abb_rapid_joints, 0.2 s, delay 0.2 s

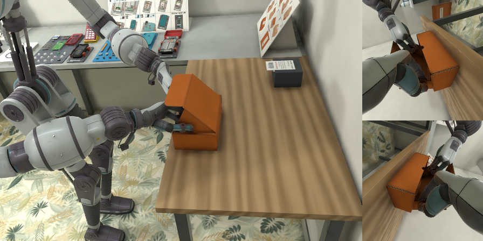R joints -2 34 -21 118 38 -15 -89, 557 -148 855, 95 -5 -32, 7 100 4, 0, tips 22 38 152, 29 54 152, 7 57 151. L joints 13 37 -44 117 -18 -19 -29, 562 40 856, 95 2 -32, -4 100 -6, 2, tips 21 -36 153, 29 -56 152, 6 -60 152. Torso joints 551. Base. Camera 718 -963 1531, -18 76 -62, 98 13 -11
T_ROB_R: MoveAbsJ [-2.0,34.4,-20.9,118.1,37.8,-14.9,-89.3], vmax, fine, tool0;
T_ROB_R: g_MoveTo 0.0;
T_ROB_R: Set_thumb [21.6,37.8,152.2];
T_ROB_R: Set_index [29.1,54.0,151.8];
T_ROB_R: Set_middle [6.8,57.0,150.9];
T_ROB_L: MoveAbsJ [13.3,37.5,-44.5,116.8,-18.1,-18.6,-29.0], vmax, fine, tool0;
T_ROB_L: g_MoveTo 1.7;
T_ROB_L: Set_thumb [21.2,-36.0,152.9];
T_ROB_L: Set_index [29.4,-56.4,152.4];
T_ROB_L: Set_middle [6.0,-59.8,152.4];
Set_torso [551.1];
Set_base [0.0,0.0,0.0];

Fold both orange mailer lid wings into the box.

T_ROB_R: MoveAbsJ [-1.8,34.4,-21.0,117.9,38.0,-15.1,-89.2], vmax, fine, tool0;
T_ROB_R: Set_thumb [25.9,68.8,140.9];
T_ROB_R: Set_index [28.1,31.5,138.8];
T_ROB_R: Set_middle [6.8,54.0,149.9];
T_ROB_L: MoveAbsJ [13.5,37.5,-44.7,116.8,-17.9,-18.7,-29.0], vmax, fine, tool0;
T_ROB_L: g_MoveTo 17.5;
T_ROB_L: Set_thumb [21.2,-29.9,153.0];
T_ROB_L: Set_index [29.4,-70.9,153.8];
T_ROB_L: Set_middle [5.9,-72.9,153.9];
